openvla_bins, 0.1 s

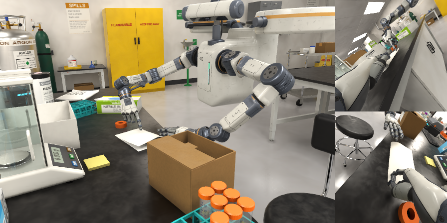R -157 64 1290, 16 91 38, 29 32 -90, 0, tips 32 78 94, 26 107 122, 5 41 64, -10 37 59, -22 37 55. L 42 149 1067, -39 73 55, 69 63 -35, 21, tips 56 -104 74, 26 -140 102, 4 -140 114, -18 -145 97, -39 -121 88. Camera 1249, -3 -95 -30

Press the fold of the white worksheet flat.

128 125 127 128 128 128 0 128 128 128 129 128 128 128 128 128 128 128 128 128 128 128 128 128 128 128 128 128 56 128 128 128 128 128 128 128 128 128 128 128 128 128 128 128
